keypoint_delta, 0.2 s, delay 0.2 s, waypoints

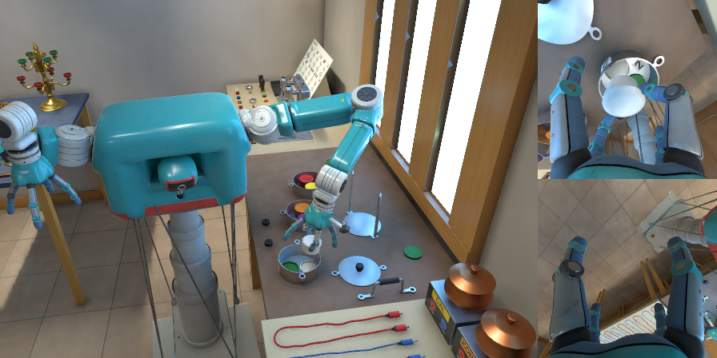R -540 599 847, 0 100 0, 98 0 22, 126, tips 0 -73 123, 72 0 123, 0 72 123, -72 0 123. L 97 862 1007, -24 97 -1, 4 0 -100, 49, tips 0 31 123, 75 0 122, 0 -32 123, -75 0 122. Base. Camera 1761, -1 54 84, 100 3 0

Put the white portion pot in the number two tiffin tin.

R500499502498500500498501500 L499499502500500515501500486t500487496i500500500m500519493r500500500 B510498515
